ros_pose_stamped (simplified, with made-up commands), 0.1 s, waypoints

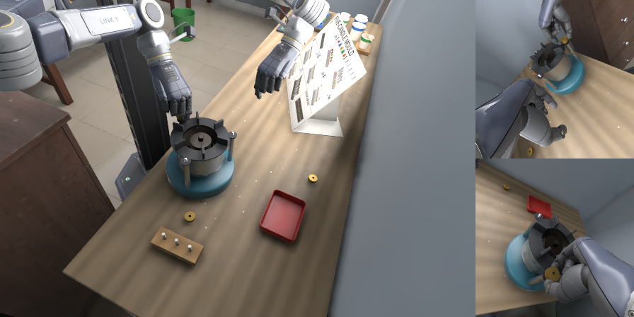R 342 -15 170, 0 -1 -100, 100 6 0, 10, tips 16 29 124, 15 65 125, 7 44 70, -10 40 62, -21 39 56. L 385 235 192, 0 0 -100, -26 97 0, 21, tips 15 -22 124, 15 -72 125, 6 -44 74, -10 -40 66, -21 -39 59. Base. Camera 847 -221 649, -48 41 -77, 55 83 10
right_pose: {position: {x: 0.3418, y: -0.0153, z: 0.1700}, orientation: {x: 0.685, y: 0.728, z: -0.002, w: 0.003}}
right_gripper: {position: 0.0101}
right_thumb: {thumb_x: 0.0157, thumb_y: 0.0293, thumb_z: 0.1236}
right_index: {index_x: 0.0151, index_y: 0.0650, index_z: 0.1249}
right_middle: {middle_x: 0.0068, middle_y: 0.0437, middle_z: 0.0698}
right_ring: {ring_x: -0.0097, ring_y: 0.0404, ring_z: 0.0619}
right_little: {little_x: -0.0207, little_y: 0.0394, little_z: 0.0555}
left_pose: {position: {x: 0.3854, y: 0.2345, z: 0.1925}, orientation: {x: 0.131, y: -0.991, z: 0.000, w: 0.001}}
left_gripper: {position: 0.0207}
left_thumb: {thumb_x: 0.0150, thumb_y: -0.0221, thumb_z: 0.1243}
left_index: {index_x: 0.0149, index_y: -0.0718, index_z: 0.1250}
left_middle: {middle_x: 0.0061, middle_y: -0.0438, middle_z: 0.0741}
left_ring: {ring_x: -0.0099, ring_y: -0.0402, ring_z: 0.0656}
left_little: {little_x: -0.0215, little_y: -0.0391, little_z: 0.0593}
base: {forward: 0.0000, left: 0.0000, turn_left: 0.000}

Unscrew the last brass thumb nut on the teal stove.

right_pose: {position: {x: 0.3416, y: -0.0152, z: 0.1701}, orientation: {x: 0.647, y: 0.762, z: -0.002, w: 0.003}}
right_gripper: {position: 0.0000}
right_thumb: {thumb_x: 0.0173, thumb_y: 0.0480, thumb_z: 0.1173}
right_index: {index_x: 0.0188, index_y: 0.0439, index_z: 0.1179}
right_middle: {middle_x: 0.0068, middle_y: 0.0437, middle_z: 0.0686}
right_ring: {ring_x: -0.0098, ring_y: 0.0405, ring_z: 0.0606}
right_little: {little_x: -0.0200, little_y: 0.0404, little_z: 0.0543}
left_pose: {position: {x: 0.3861, y: 0.2342, z: 0.1934}, orientation: {x: 0.131, y: -0.991, z: 0.000, w: 0.001}}
left_gripper: {position: 0.0197}
left_thumb: {thumb_x: 0.0151, thumb_y: -0.0221, thumb_z: 0.1244}
left_index: {index_x: 0.0148, index_y: -0.0703, index_z: 0.1250}
left_middle: {middle_x: 0.0060, middle_y: -0.0440, middle_z: 0.0744}
left_ring: {ring_x: -0.0099, ring_y: -0.0398, ring_z: 0.0655}
left_little: {little_x: -0.0208, little_y: -0.0393, little_z: 0.0589}
base: {forward: 0.0001, left: 0.0002, turn_left: 0.001}
